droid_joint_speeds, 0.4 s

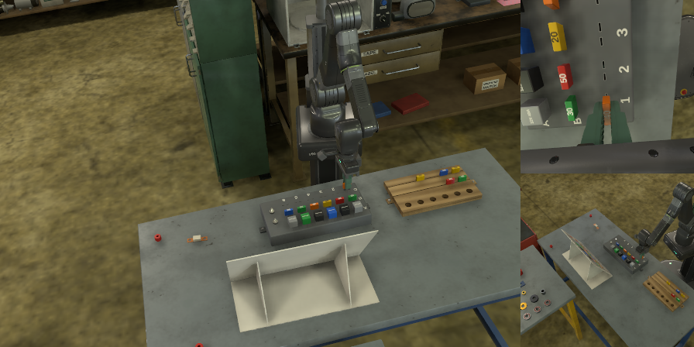R joints -14 33 100 0 47 90, 487 39 85, 0 0 -100, -97 -24 0, 8. Torso joints 501. Base. Camera 1976 -102 1406, -76 -8 -64, -2 100 -9

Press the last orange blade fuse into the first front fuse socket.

[-0.01, 0.02, 0.01, 0.00, -0.02, 0.01, 1.00, 0.000, 0.000, 0.000, 0.000]
